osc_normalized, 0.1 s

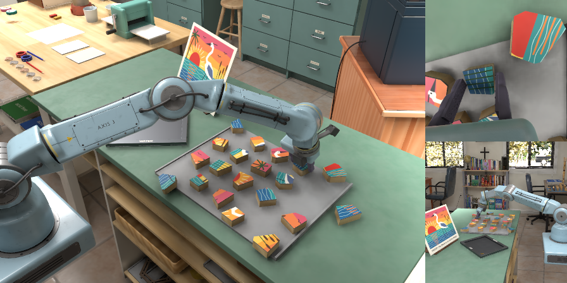R 717 -386 38, 34 -3 -94, -7 -100 1, 49. Base. Camera -91 -781 754, 58 56 -59, 69 -73 -1

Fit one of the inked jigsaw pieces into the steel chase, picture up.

[0.000, 0.000, 0.000, 0.000, 0.000, 0.000, -0.02, 0.000, 0.000, 0.000]
